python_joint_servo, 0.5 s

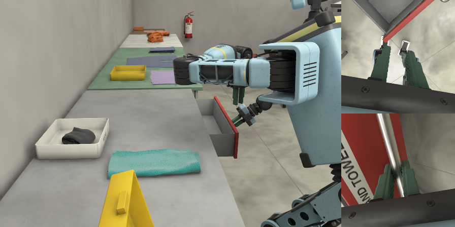R joints 79 42 -85 91 58 -17 90, 561 -110 691, 47 63 -62, -35 -51 -79, 14. L joints 113 25 -85 120 -94 95 -86, 390 55 902, 1 -1 -100, 0 -100 1, 25. Torso joints 385. Base. Camera -490 1114 1330, 74 -58 -34, -61 -79 -1
right.servo_j([1.371, 0.729, -1.489, 1.581, 1.017, -0.298, 1.562])
right.gripper.move(0.014)
left.servo_j([1.965, 0.433, -1.480, 2.088, -1.637, 1.652, -1.496])
left.gripper.move(0.025)
torso.move(0.385)
base.move(0.000, 0.000, 0.000)

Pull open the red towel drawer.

right.servo_j([1.340, 1.009, -1.570, 1.775, 1.119, -0.169, 1.442])
right.gripper.move(0.000)
left.servo_j([1.966, 0.433, -1.480, 2.090, -1.637, 1.652, -1.493])
